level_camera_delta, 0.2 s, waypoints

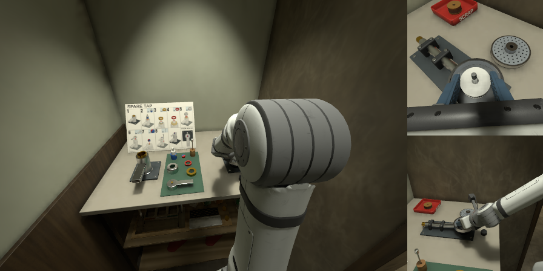R 172 449 579, 47 65 60, 79 0 -62, 50. Base. Camera 1369, 0 49 87, 100 0 0

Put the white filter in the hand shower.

R501504501499500500496 B500500500
